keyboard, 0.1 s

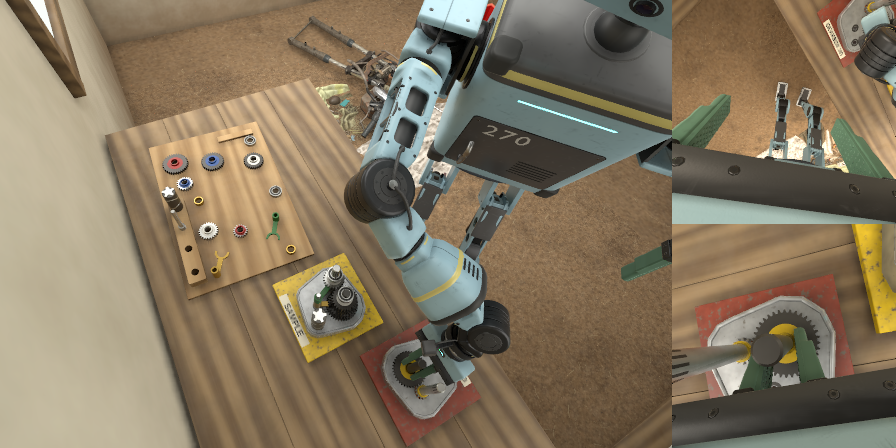R 236 801 92, -44 87 -23, -47 0 88, 23. L 517 443 161, 0 100 0, -94 0 34, 110. Base. Camera 1624, 8 88 47, 100 -9 0

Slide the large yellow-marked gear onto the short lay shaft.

R> a1 f1 z10
